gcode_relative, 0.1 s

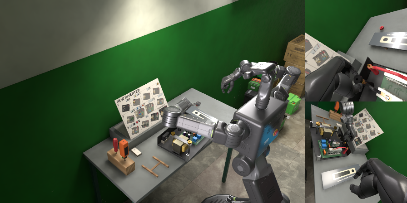R 369 -299 272, 0 0 -100, 71 71 0, 7, tips 15 31 124, 15 62 125, 6 43 74, -10 40 66, -21 39 60. L 516 15 126, 0 0 -100, -87 50 0, 10, tips 15 -30 124, 16 -65 125, 6 -45 63, -10 -43 56, -22 -42 51. Base. Camera -477 1252 1375, 59 -57 -57, -70 -71 -1

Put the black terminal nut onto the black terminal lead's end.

T1 G91 G1 X0.0 Y0.0 Z0.0 A0.0 B0.0 C0.0 S7.2
T2 G91 G1 X-0.5 Y1.0 Z-2.0 A0.4 B0.6 C0.0 S0.0
